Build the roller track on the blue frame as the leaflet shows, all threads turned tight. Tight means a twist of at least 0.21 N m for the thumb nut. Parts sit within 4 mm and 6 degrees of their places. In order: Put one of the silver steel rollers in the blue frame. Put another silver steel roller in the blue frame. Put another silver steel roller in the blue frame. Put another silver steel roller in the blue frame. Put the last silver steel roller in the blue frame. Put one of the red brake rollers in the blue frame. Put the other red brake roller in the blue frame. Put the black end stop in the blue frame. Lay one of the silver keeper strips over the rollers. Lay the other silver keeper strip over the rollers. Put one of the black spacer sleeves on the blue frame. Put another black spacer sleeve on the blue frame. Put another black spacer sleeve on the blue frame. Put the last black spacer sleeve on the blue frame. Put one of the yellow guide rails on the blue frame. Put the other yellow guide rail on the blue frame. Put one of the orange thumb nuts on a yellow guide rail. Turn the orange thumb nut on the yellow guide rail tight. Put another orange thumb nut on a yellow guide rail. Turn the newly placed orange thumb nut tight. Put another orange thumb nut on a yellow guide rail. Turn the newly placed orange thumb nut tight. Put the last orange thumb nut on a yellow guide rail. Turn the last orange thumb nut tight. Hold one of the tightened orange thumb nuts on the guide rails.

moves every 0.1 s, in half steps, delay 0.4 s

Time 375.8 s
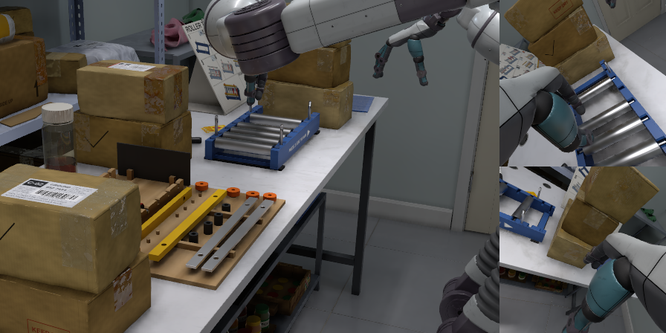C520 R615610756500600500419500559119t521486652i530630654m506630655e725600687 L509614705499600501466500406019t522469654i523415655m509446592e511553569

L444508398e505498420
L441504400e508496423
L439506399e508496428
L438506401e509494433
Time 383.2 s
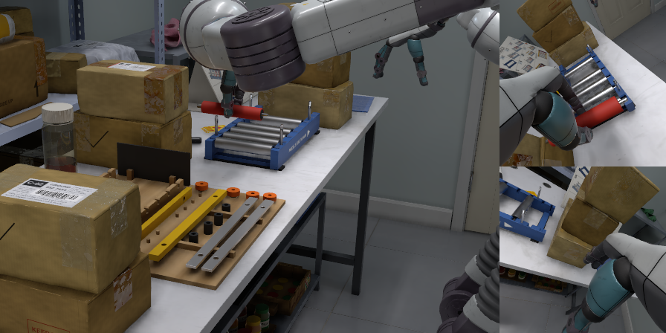C520 R615610756500600500419500559119t521486652i530630654m506630655e725600687 L498611668500600500465500406012t521465653i523421655m509444578e510551535

L544500608e507504602
L544500608e513502603
L544502608502502501500e517500603
L542510602
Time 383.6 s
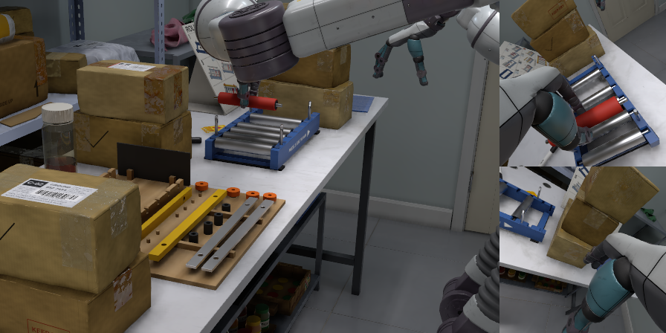C520 R615610756500600500419500559119t521486652i530630654m506630655e725600687 L508611690500600500465500406012t521465653i523421655m509444578e509552555

L539522591
L526536563t503483496
L514540534
L502528510
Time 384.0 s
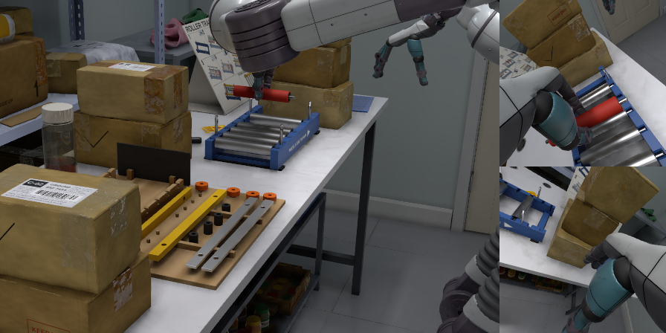C520 R615610756500600500419500559119t521486652i530630654m506630655e725600687 L517612712500600500465500406012t521465653i523421655m509444578e512552576

L500508500
L499500497
hold
hold
